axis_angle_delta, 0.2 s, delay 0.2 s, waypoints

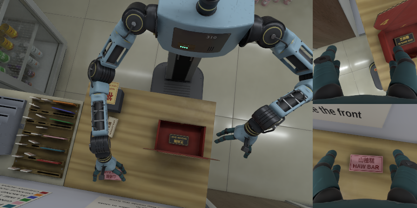R 672 -310 912, 62 9 -78, 13 -99 -1, 112, tips 19 -66 131, 19 66 131, -19 66 131, -19 -66 131. L 473 208 1021, 41 -18 -89, -35 -94 3, 112, tips 19 66 131, 19 -66 131, -19 -66 131, -19 66 132. Base. Camera 531 -107 1919, -21 -3 -98, -12 99 0

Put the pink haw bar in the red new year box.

right position: 0.7 -0.1 0.0; rotation: -0.24 -0.18 -0.95 2.9; thumb: 0.0 0.0 0.0; index: 0.0 0.0 0.0; middle: 0.0 0.0 0.0
left position: -0.1 0.0 0.0; rotation: -0.88 -0.41 -0.23 0.1; gripper: 11.1; thumb: 0.0 0.0 0.0; index: 0.0 0.1 0.0; middle: 0.0 0.1 0.0; ring: 0.0 0.0 0.0
base: 0.1 0.0 0.0
